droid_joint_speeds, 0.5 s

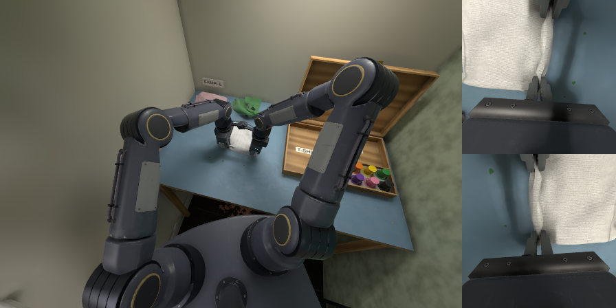R joints 17 38 10 108 -37 34 -39, 454 -236 23, 6 11 -99, 86 -50 0, 8. L joints -25 74 13 59 -27 60 -73, 521 -132 23, -6 -10 -99, -87 50 0, 6. Torso joints 466. Base. Head -15 57. Camera 40 -19 706, 52 -14 -84, -26 -97 0

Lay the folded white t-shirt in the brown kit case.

[-0.02, -0.08, 0.01, 0.01, 0.02, 0.04, 0.01, 0.96, -0.01, -0.07, 0.01, 0.03, 0.00, 0.00, 0.01, 0.97, 0.000, 0.000, 0.000, 0.000, 0.00, 0.00]
